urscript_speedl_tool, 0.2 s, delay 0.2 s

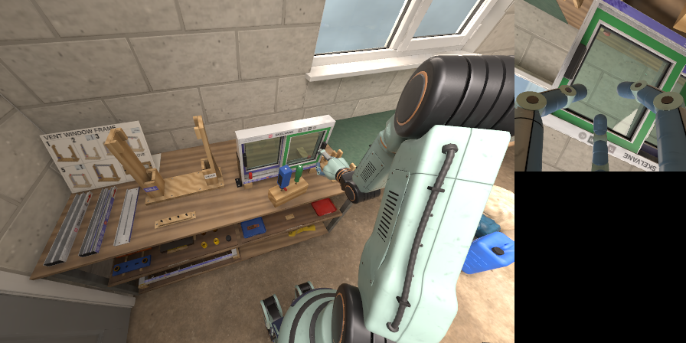R 289 529 538, -13 37 92, -99 -1 -14, 42, tips 0 -26 145, 26 16 147, -26 15 147. Base. Camera 1509, 0 75 66, 100 0 0

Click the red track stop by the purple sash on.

speedl(in_tool([0.007, 0.146, -0.145, 0.20, 0.84, 0.36]), a=5)
rq_move(177)
set_thumb([0.000, 0.000, 0.000])
set_index([0.000, 0.000, 0.000])
set_middle([0.000, 0.000, 0.000])
set_base([0.000, 0.000, 0.00])
